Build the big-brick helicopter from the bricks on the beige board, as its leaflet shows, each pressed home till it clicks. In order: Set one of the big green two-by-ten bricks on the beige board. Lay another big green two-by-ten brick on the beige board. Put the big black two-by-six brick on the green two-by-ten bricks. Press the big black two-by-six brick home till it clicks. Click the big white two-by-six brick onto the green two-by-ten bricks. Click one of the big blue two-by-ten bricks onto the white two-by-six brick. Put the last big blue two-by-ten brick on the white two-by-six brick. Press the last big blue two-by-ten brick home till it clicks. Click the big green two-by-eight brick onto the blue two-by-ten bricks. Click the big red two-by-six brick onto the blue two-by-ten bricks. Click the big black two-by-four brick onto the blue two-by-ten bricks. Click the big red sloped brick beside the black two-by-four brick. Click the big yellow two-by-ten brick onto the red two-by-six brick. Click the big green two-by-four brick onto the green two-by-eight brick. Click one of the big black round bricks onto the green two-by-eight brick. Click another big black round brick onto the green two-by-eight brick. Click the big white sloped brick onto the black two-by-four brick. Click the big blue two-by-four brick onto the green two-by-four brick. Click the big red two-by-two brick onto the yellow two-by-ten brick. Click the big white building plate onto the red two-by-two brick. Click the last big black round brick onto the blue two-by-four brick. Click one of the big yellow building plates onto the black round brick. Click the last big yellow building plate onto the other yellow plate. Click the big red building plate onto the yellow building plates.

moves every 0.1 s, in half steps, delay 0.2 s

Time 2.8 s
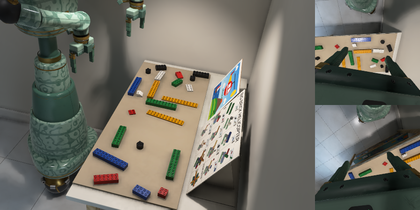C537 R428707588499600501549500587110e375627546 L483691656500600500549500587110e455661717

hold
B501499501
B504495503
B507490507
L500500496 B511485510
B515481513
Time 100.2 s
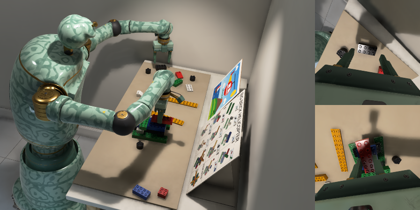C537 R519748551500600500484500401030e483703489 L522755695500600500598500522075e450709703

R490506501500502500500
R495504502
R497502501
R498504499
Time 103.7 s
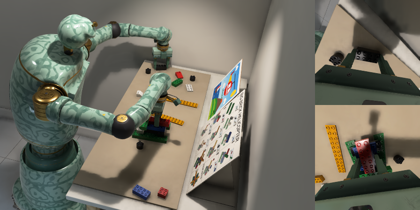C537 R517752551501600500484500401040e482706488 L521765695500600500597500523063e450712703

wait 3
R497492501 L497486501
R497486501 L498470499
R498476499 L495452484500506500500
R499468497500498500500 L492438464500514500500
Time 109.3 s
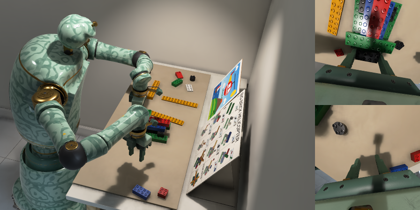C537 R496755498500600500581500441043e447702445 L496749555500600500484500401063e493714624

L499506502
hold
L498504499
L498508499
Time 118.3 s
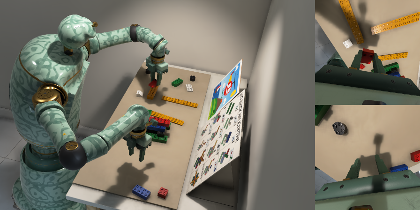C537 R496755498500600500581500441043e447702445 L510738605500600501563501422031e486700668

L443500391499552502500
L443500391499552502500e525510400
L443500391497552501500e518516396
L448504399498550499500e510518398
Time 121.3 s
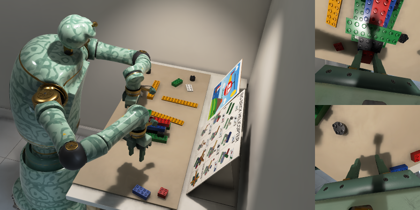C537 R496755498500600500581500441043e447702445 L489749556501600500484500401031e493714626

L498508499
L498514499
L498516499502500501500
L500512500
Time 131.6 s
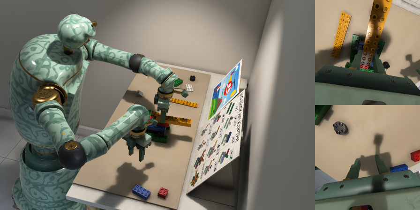C537 R496755498500600500581500441043e447702445 L523746551500600500485500401031e491711612

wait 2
L498512499
L498504499500500500510
L498502499
hold
L497496501
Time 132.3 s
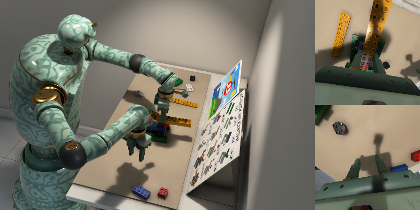C537 R496756498500600500581500441043e447702445 L523746550500600500485500401041e491711612

hold
hold
hold
L500492500
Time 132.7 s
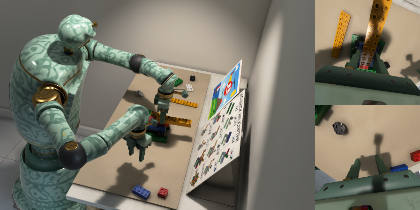C537 R496755498500600500581500441043e447702445 L523746550500600500485500401041e491711612

L500486500
L497478501
L498470504
L501466514500496500500
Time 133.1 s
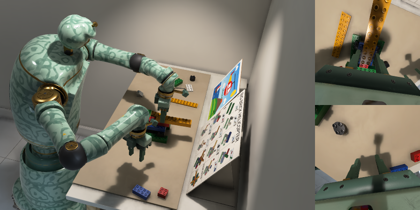C537 R496755498500600500581500441043e447702445 L523744550500600500485500401041e491709612

L505466532500492500503
L512470561500484500500
L517478589500476500500
L522486606500470500500
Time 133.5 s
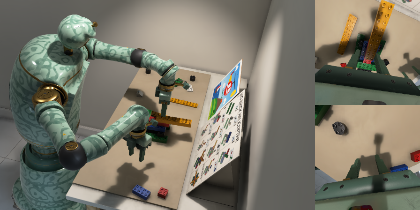C537 R496755498500600500581500441043e447702445 L525737558500600500492500400044e493704619

L523496613501468503500
L523498617501468503500
L524500618502468501500e490504593
L524502618500468500500
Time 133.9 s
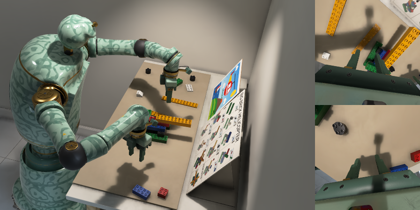C537 R496755498500600500581500441043e447702445 L530735582500600499515500401044e494702641

L524508618500468500500
L523518617502468501500
L524526615502468501500
L524536615502468501500
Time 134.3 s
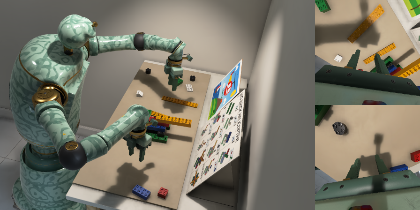C537 R496755498500600500581500441043e447702445 L535737608500600499539499408044e489704660

L524542615500468500500
L524544615500468500500e469538552
L524544615502468501500
L523542608503470499500
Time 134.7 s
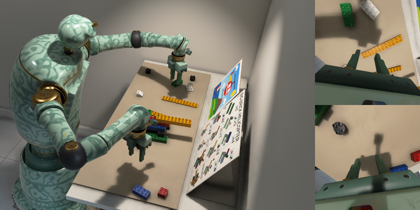C537 R496755498500600500581500441043e447702445 L540746634500600499560499420044e483711673

L520536597501472498500
L514526569501480498500
L508516543501488498500
L503506520
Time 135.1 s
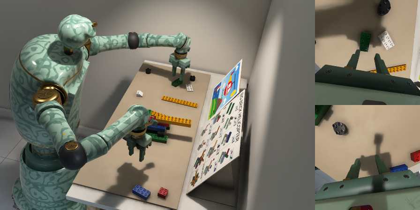C537 R496755498500600500581500441043e447702445 L544754654500600500575500434044e478715679

hold
hold
hold
hold
hold
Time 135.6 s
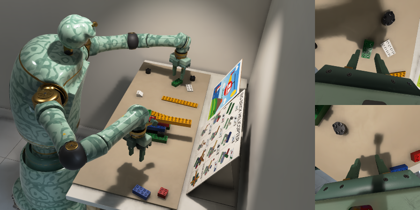C537 R496755498500600500581500441043e447702445 L545755657500600500576500435044e478716680

L499498497
hold
L498498499
hold
hold
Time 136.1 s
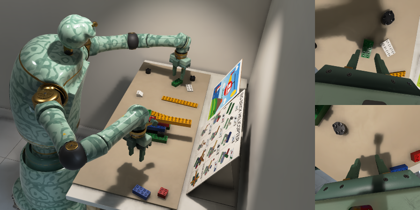C537 R496755498500600500581500441043e447702445 L545755657500600500576500435044e478716680

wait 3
L497510501
L497522501500498500500
L499534502
L500542500
L498534499
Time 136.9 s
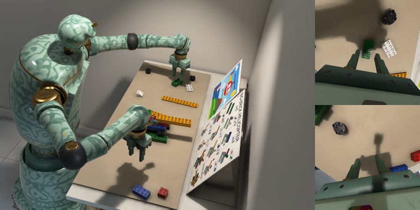C537 R496755498500600500581500441043e447702445 L545758657500600500577500436044e477718680

L498520499
L499508502
hold
hold
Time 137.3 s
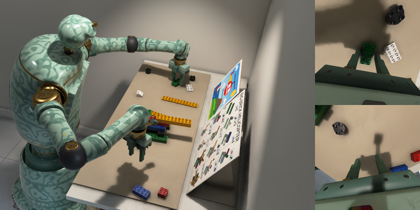C537 R496755498500600500581500441043e447702445 L545765657500600500577500436044e477721680

L498498499500500500460
L498498499500500500460
L498498499500500500464
hold
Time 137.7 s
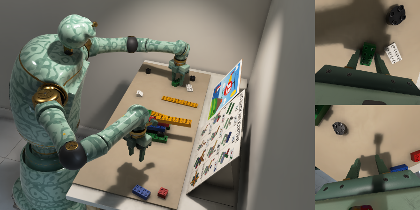C537 R496755498500600500581500441043e447702445 L545765657500600500577500436031e477721680

hold
hold
L499486502
L498472499
L494452485500504500500
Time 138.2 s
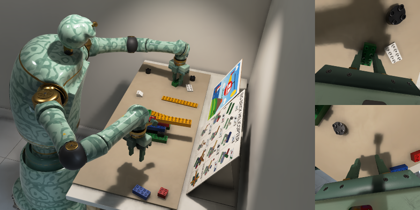C537 R496755498500600500581500441043e447702445 L544764657500600500577500436031e477721680

L486434467500510500500
L474424440500518500500
L464420416501524503500
L458424397501530503500
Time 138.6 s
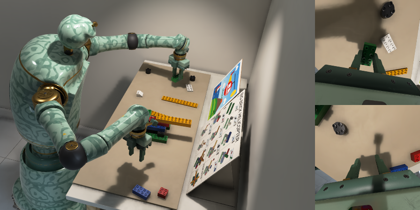C537 R496755498500600500581500441043e447702445 L542751649501600500572499430031e478714680

L454432388499532502500
L452452387499532502500
L452470387499532502500
L453486386499534502500
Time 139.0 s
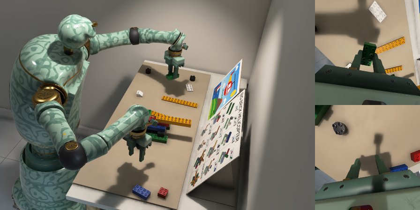C537 R496755498500600500581500441043e447702445 L532737626500600501554500416031e483704673

L453496386499534502500
L453498386500532500500e527504433
L454498388498532499500
L452500387497532501500
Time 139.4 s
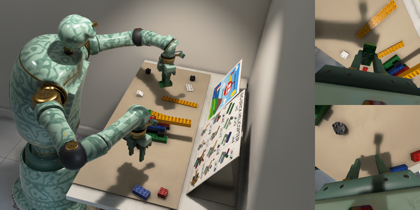C537 R496755498500600500581500441043e447702445 L523735601500600501531501405031e489702660

L454500388499532502500
L454498388500532500500
L454498388498532499500
L457500395498530499500e503510406
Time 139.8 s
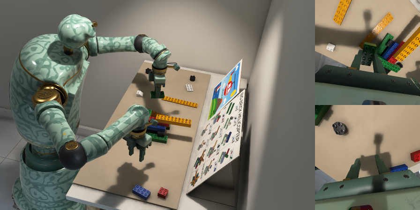C537 R496756498500600500581500441043e447702445 L513735576499600501507501400031e493701642

L462504406498528499500
L471516432498520499500
L482526458498512499500
L492528482
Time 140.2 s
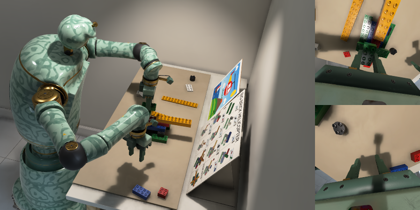C537 R496756497500600500581500441043e447702445 L505737556500600501487501401031e493703623

L498524495
L498514499
hold
hold
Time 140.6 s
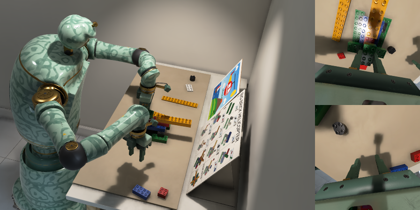C537 R496755498500600500581500441043e447702445 L504742553500600500484500401031e493708621

hold
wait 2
L501500503
hold
hold
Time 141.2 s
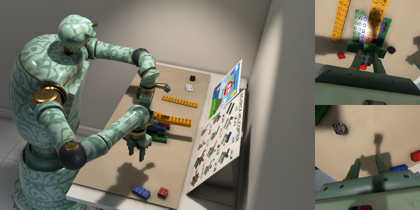C537 R496755498500600500581500441043e447702445 L504742553500600500484500401031e493708621

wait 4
L509500500
L517502498
L515504497
L508504498
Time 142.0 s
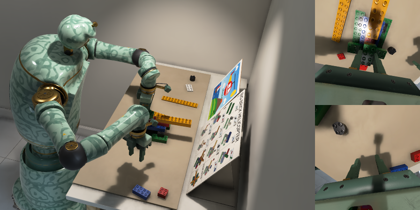C537 R496755498500600500581500441043e447702445 L506743553500600500484500401031e493709621

L503504499
L502504501
L500504500
L499504502
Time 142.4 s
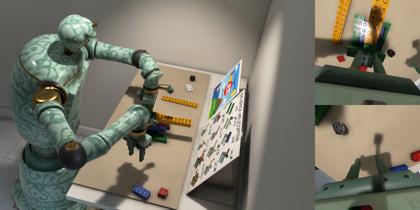C537 R496755498500600500581500441043e447702445 L507744553500600500484500401031e493710620

L499504502
L500504500
L498508499
L497512501
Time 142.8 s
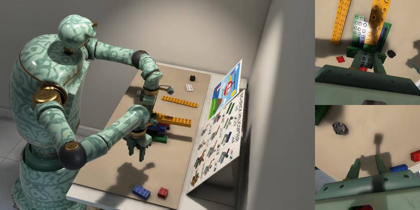C537 R496755498500600500581500441043e447702445 L508745553500600500484500401031e493711620

L497520501
L497526501501500503500
L497524501
hold
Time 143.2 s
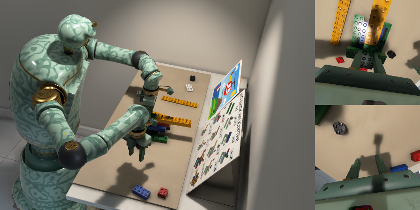C537 R496755498500600500581500441043e447702445 L508746553501600500485500401031e493712621

hold
L497512501
L497502501500500500510
L497500501
hold
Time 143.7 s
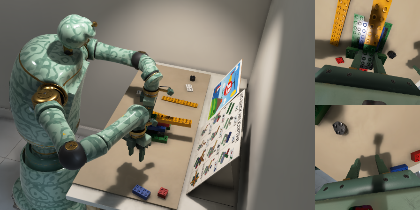C537 R496756498500600500581500441043e447702445 L508746553500600500485500401031e493712621

hold
hold
hold
L500488500
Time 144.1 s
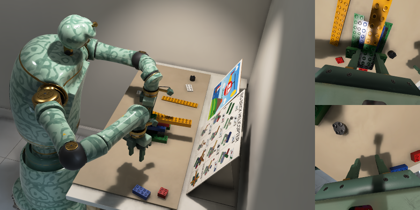C537 R496755498500600500581500441043e447702445 L507746553500600500485500401041e493712621

L499474502e500486496
L498464504
R499500502 L498462512500498500503
R500500513 L497470539500490500500
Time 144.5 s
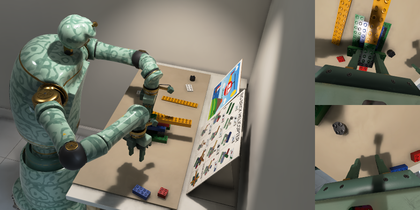C537 R496755498500600500581500441043e447702445 L507741553500600500484500401041e493709621

R502498530 L497482569500482500500
R504498559 L497492597500476500500
R507498583 L496496616502472501500
R508500593 L495500627501470503500e487496620
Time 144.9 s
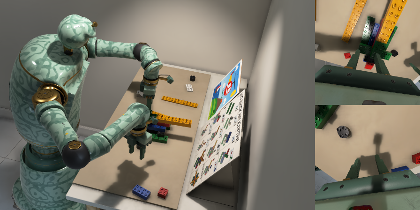C537 R497755505500600500581500441043e452702448 L507737567501600499497500400044e494703635

R507500588 L495500627501470503500e475502621
R505500566 L495500627502468501500
R501498539 L493500626502468501500
R499498518 L494500624501470503500
